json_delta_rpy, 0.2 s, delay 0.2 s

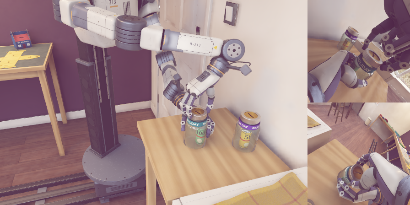R 640 -156 138, 0 0 -100, -50 -87 0, 58, tips 17 10 124, 24 83 125, 6 84 126, -10 43 56, -22 42 50. L 637 -155 63, 44 -84 -31, -89 -46 -1, 73, tips 15 -4 125, 20 -93 127, 4 -92 126, -12 -91 122, -27 -91 109. Camera 941 -765 557, -54 67 -50, 78 63 0

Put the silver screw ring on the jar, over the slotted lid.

{"right": {"position": {"x": 0.1, "y": -0.3, "z": -0.3}, "rotation": {"roll": -0.3, "pitch": -0.1, "yaw": 14.0}, "grip": 0.76, "thumb": {"thumb_x": -0.4, "thumb_y": 3.9, "thumb_z": 0.9}, "index": {"index_x": -1.0, "index_y": -4.1, "index_z": 0.2}, "middle": {"middle_x": 0.0, "middle_y": -5.5, "middle_z": 0.2}, "ring": {"ring_x": 0.0, "ring_y": -1.4, "ring_z": 2.5}, "little": {"little_x": 0.9, "little_y": -2.3, "little_z": 4.2}}, "left": {"position": {"x": 0.0, "y": 0.1, "z": 0.0}, "grip": 0.60}}
